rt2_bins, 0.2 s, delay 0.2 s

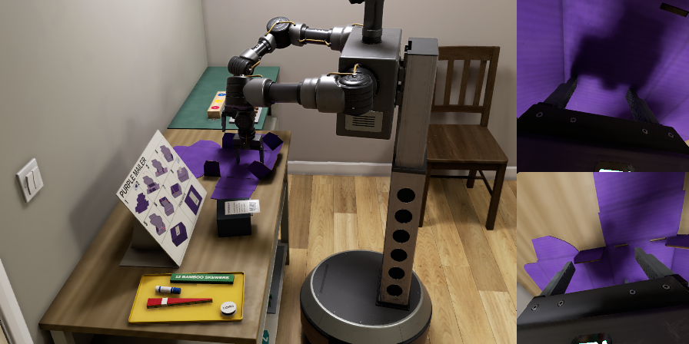R 590 -154 84, 12 0 -99, -99 -4 -12, 108. L 502 -32 16, 1 -14 -99, 100 4 0, 89. Base. Camera -65 1679 1015, 26 -82 -50, -96 -27 -5

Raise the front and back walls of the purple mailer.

0 122 128 123 129 131 128 4 128 128 128 128 128 128 48 128 128 128
